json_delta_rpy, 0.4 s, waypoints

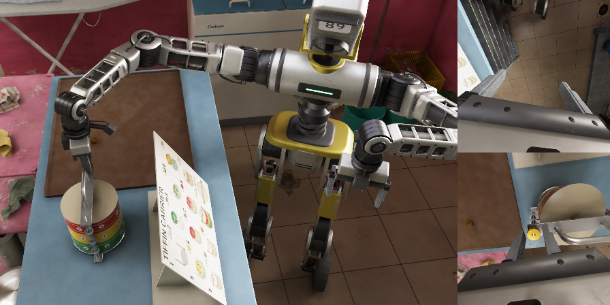R 423 -579 208, 1 0 -100, 86 51 0, 34. L 379 137 265, 0 0 -100, 0 100 0, 110. Base. Camera 1174 2 1189, -67 -16 -73, -26 96 3

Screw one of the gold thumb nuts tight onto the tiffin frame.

{"right": {"position": {"x": 0.2, "y": 0.5, "z": 0.5}, "rotation": {"roll": 0.0, "pitch": -0.1, "yaw": 10.9}}, "left": {"position": {"x": 0.0, "y": 0.1, "z": 0.1}}, "base": {"forward": 0.0, "left": -0.1, "turn_left": 0.0}}
